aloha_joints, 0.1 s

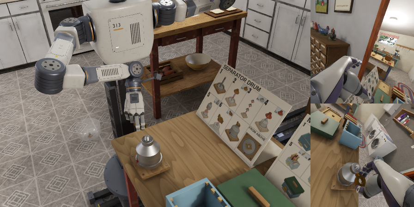R joints 87 30 -109 128 -136 98 -55, 440 -97 179, 2 -1 -100, 92 -38 2, 30, tips 15 23 124, 24 67 125, 6 68 126, -10 42 56, -22 41 51. L joints 75 91 -14 144 73 -92 116, 390 330 613, 78 -35 -53, -53 -81 -24, 96, tips 15 12 123, 21 -106 124, 4 -106 125, -13 -107 122, -28 -104 102. Torso joints 820. Camera 1282 -403 913, -74 33 -58, 44 90 -5
[1.315, 1.580, -0.248, 2.507, 1.275, -1.609, 2.028, 1.00, 0.015, 0.012, 0.123, 0.021, -0.106, 0.124, 0.004, -0.106, 0.125, -0.013, -0.107, 0.122, -0.028, -0.104, 0.102, 1.516, 0.515, -1.907, 2.234, -2.382, 1.702, -0.953, 0.31, 0.015, 0.023, 0.124, 0.024, 0.067, 0.125, 0.006, 0.068, 0.126, -0.010, 0.042, 0.056, -0.022, 0.041, 0.051, 0.820]

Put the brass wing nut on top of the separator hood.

[1.315, 1.578, -0.248, 2.506, 1.274, -1.611, 2.027, 1.00, 0.015, 0.012, 0.123, 0.021, -0.106, 0.124, 0.004, -0.106, 0.125, -0.013, -0.107, 0.122, -0.028, -0.104, 0.102, 1.556, 0.525, -1.876, 2.149, -2.341, 1.639, -1.052, 0.16, 0.016, 0.038, 0.121, 0.023, 0.060, 0.124, 0.006, 0.060, 0.123, -0.011, 0.043, 0.056, -0.021, 0.041, 0.052, 0.820]
